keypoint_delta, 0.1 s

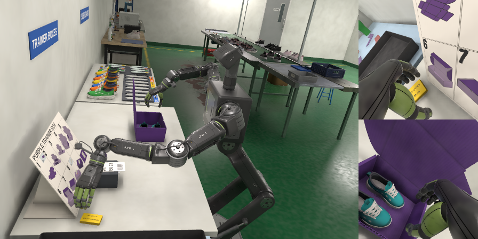R -84 673 1788, -3 100 -1, -96 -4 -27, 57, tips 15 11 124, 21 83 125, 4 83 125, -13 83 121, -28 86 109. L -279 774 946, 0 100 -2, 28 2 96, 71, tips 15 -4 124, 21 -89 125, 4 -90 125, -13 -90 122, -28 -92 108. Base. Camera 839, 5 39 92, 99 -12 0

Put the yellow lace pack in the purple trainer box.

R501499499495500500504501502t500500500i500500500m500501500r500500500l500499500 L501500499501500504499501496t500500500i500500500m500500500r500500500l500500500 B500499500
